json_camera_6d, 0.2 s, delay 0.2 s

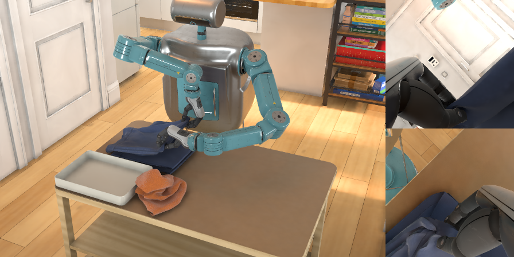R -29 -28 2020, -56 57 60, 71 71 0, 3, tips 14 37 124, 20 55 124, 5 56 125. L -115 58 1857, -66 46 59, 63 78 9, 2, tips 18 -32 125, 17 -51 125, 4 -49 126. Base. Camera 1829, 0 -88 -47
{"right": {"position": [-0.029, -0.028, 2.020], "rotation": [0.423, -0.427, 0.799, 0.709, 0.706, 0.002], "gripper": 0.003, "thumb": [0.014, 0.037, 0.124], "index": [0.020, 0.055, 0.124], "middle": [0.005, 0.056, 0.125]}, "left": {"position": [-0.115, 0.058, 1.857], "rotation": [0.421, -0.428, 0.800, 0.625, 0.776, 0.086], "gripper": 0.002, "thumb": [0.018, -0.032, 0.125], "index": [0.017, -0.051, 0.125], "middle": [0.004, -0.049, 0.126]}, "base": [0.000, 0.000, 0.000]}

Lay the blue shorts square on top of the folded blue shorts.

{"right": {"position": [-0.012, -0.009, 2.022], "rotation": [0.424, -0.429, 0.798, 0.688, 0.726, 0.024], "gripper": 0.000, "thumb": [0.017, 0.054, 0.117], "index": [0.020, 0.046, 0.121], "middle": [0.005, 0.049, 0.122]}, "left": {"position": [-0.098, 0.078, 1.858], "rotation": [0.422, -0.429, 0.799, 0.606, 0.789, 0.104], "gripper": 0.000, "thumb": [0.017, -0.053, 0.117], "index": [0.019, -0.036, 0.119], "middle": [0.004, -0.043, 0.121]}, "base": [0.000, 0.000, 0.000]}
